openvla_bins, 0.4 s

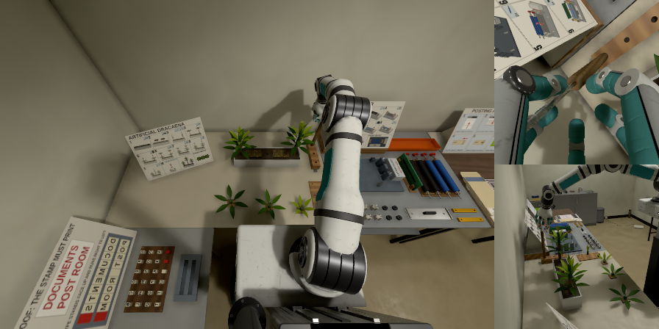R 423 -267 1049, 33 34 88, -94 6 33, 42, tips 0 -29 146, 27 -9 147, 17 23 147, -17 23 147, -27 -9 147. Base. Head 0 57. Camera 1049, 0 -54 -84

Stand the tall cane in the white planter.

139 143 163 128 128 128 68 128 128 128 128 128 128 128 128 128 128 128 128 128 128 128 128 128 128 128 128
